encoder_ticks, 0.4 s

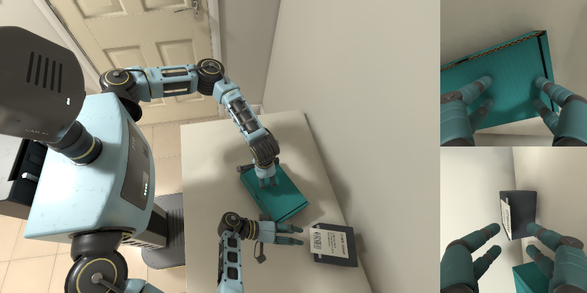R joints 65 42 -113 111 -19 -88 -60, 534 -196 884, 93 -24 -28, -26 10 -96, 36, tips 18 -26 131, 19 26 131, -19 26 131, -19 -27 131. L joints 77 20 -90 91 70 -84 -16, 484 26 893, 12 1 -99, -4 100 0, 58, tips 18 37 131, 19 -37 131, -19 -36 131, -19 36 131. Torso joints 716. Base. Camera 324 -246 1659, 2 48 -88, 99 -13 -6
2784,2526,767,3311,1837,1044,1360,36,18,-26,131,19,26,131,-19,26,131,-19,-27,131,2921,2274,1023,3079,2850,1097,1870,58,18,37,131,19,-37,131,-19,-36,131,-19,36,131,716,0,0,2048

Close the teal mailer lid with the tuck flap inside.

2792,2509,768,3264,1846,1065,1351,36,18,-26,131,19,26,131,-19,26,131,-19,-27,131,2913,2272,1018,3076,2843,1103,1870,57,18,37,131,19,-37,131,-19,-37,131,-19,36,131,715,0,0,2048
